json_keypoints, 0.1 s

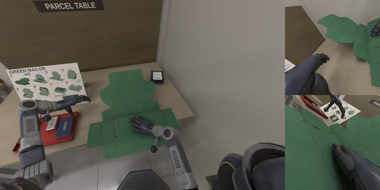R 397 -35 779, 21 21 -95, 62 72 30, 30, tips 55 104 74, 27 143 97, 4 153 101, -18 144 98, -40 123 85. L 539 347 893, 14 -31 -94, -65 69 -32, 96, tips 15 23 117, 21 -121 114, 4 -121 116, -12 -122 112, -29 -118 91. Base. Head -6 47. Camera 109 -7 1448, 68 -8 -73, -11 -99 0
{"right": {"points": [372.2, -60.3, 893.4, 381.5, -52.6, 771.4, 412.6, -16.6, 786.2], "thumb": [55.3, 103.6, 74.0], "index": [26.6, 143.3, 97.0], "middle": [3.8, 153.4, 101.4], "ring": [-17.8, 144.3, 98.3], "little": [-39.9, 122.5, 85.4]}, "left": {"points": [522.2, 383.8, 1006.0, 501.4, 386.6, 874.3, 576.7, 306.7, 911.9], "thumb": [15.2, 23.2, 117.2], "index": [20.7, -121.1, 114.2], "middle": [4.1, -121.2, 115.9], "ring": [-12.4, -121.8, 112.2], "little": [-28.8, -118.3, 91.1]}, "base": [0.0, 0.0, 0.000], "head": [-0.112, 0.821]}

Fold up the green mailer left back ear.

{"right": {"points": [374.9, -56.8, 881.5, 381.0, -49.6, 760.6, 403.3, -23.9, 768.3], "thumb": [55.6, 103.3, 74.3], "index": [26.2, 139.7, 101.0], "middle": [1.9, 132.2, 119.1], "ring": [-16.8, 141.4, 101.3], "little": [-40.0, 123.3, 84.7]}, "left": {"points": [513.2, 348.4, 1006.2, 467.4, 345.2, 881.1, 560.1, 278.9, 902.6], "thumb": [15.3, 20.7, 117.9], "index": [20.8, -110.4, 121.9], "middle": [4.1, -109.4, 123.6], "ring": [-12.4, -110.1, 120.5], "little": [-28.4, -108.1, 99.7]}, "base": [-0.2, 0.0, 0.000]}
